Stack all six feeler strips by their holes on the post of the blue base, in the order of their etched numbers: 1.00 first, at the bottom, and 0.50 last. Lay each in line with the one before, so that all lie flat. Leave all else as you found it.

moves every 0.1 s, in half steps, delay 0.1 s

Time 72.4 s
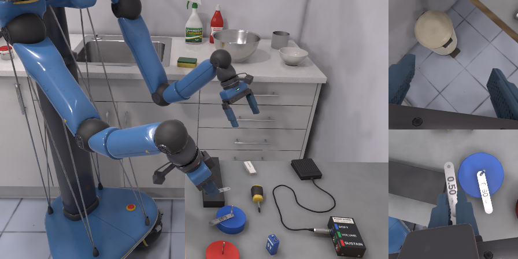C532 R520653413546586522543501410012e435631447 L554653512545585473423522440094e474653560

R509506458496492503500
R503502479
R499498496498498500500
hold
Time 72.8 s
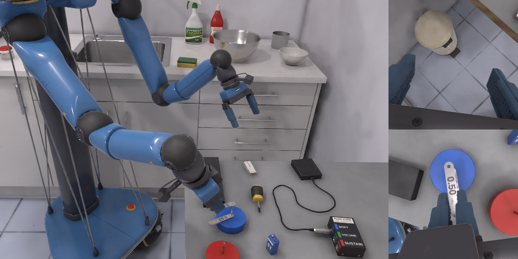C532 R522654403542588523548500412012e439622440 L554653512545585473423522440094e474653560

hold
hold
hold
R502500500
hold
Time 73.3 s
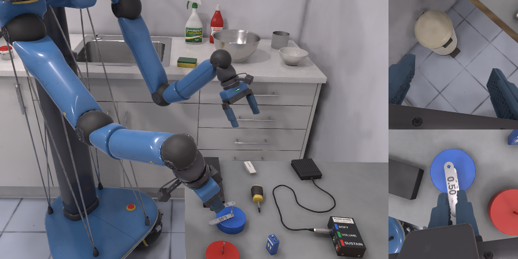C532 R522654403542588523548500412012e439622440 L554653512545585473423522440094e474653560

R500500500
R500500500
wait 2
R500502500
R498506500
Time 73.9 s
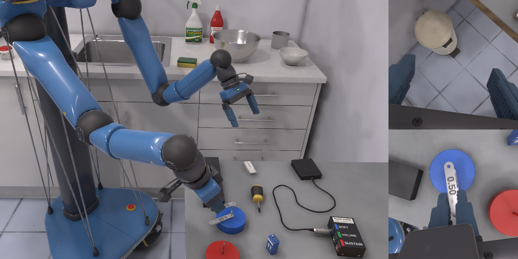C532 R523655403542588523548500412012e439621440 L554653512545585473423522440094e474653560

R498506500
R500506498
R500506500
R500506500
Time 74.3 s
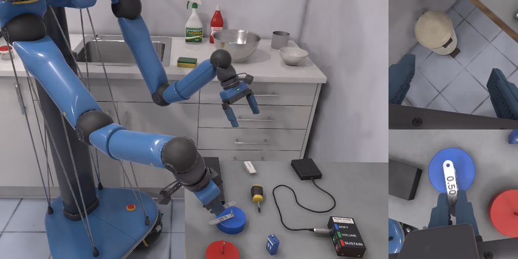C532 R523656403542588523548500413012e439622440 L554653512545585473423522440094e474653560

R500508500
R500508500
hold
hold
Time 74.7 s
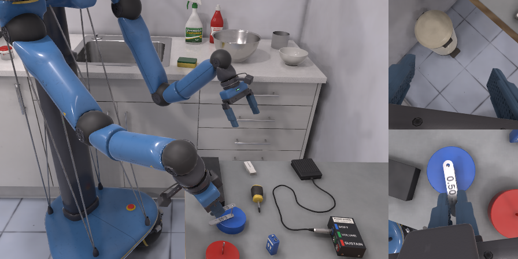C532 R523658403542588523548500412012e439622440 L554653512545585473423522440094e474653560

hold
hold
hold
R498500500
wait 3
R498490502
R498484502
R500488500
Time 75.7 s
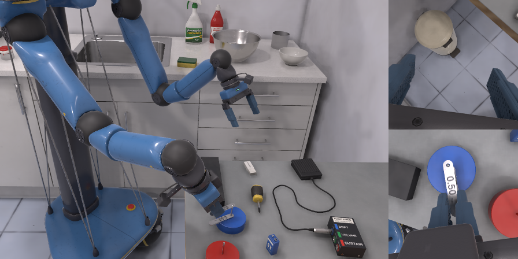C532 R522657403542588523548500412012e439622440 L554653512545585473423522440094e474653560

hold
R500500500
hold
R500500500498500502500
R500496500494500513500
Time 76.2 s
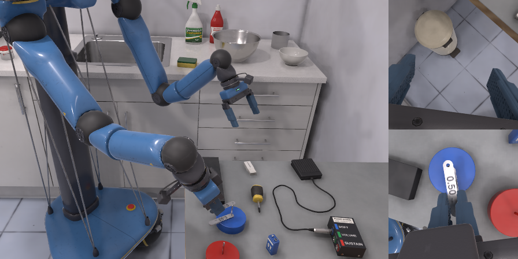C532 R522656403542588523548500412012e439622440 L554653512545585473423522440094e474653560

R500490502489500522500
R500492502490500516500
hold
hold
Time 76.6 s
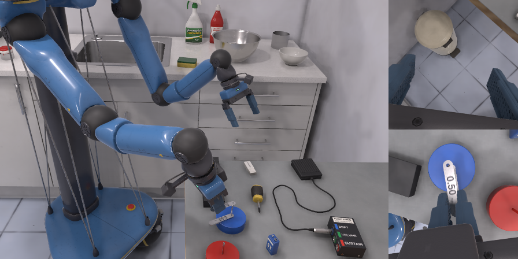C532 R523655403532593518548500413012e443618441 L554653512545585473423522440094e474653560

hold
hold
R498502500
R500504500
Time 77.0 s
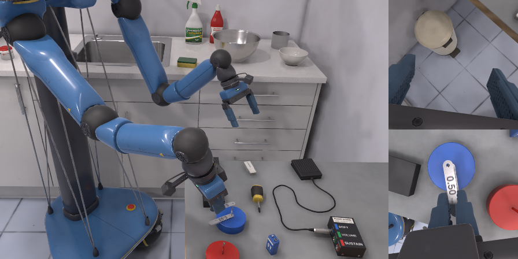C532 R522655403532593518548500412012e443618441 L554653512545585473423522440094e474653560

R500506500
R500506500
R498508500
R498506500
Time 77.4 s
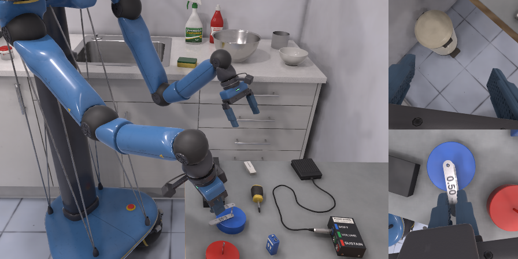C532 R522657403532593518548500412012e442618441 L554653512545585473423522440094e474653560

R500506500
R500508500
R500506500
hold
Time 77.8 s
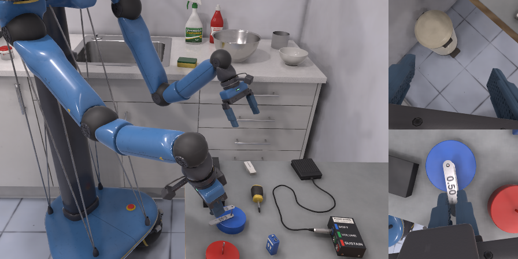C532 R522658403532593518548500412012e442619441 L554653512545585473423522440094e474653560

hold
hold
R500510500
R500522500
R498526500
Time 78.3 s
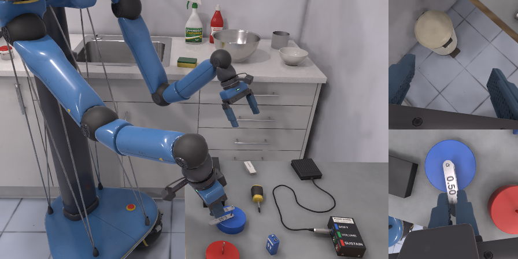C532 R522659403532593518548500412012e442619441 L554653512545585473423522440094e474653560

R500522500
R500516500
R500510500500500500514
hold
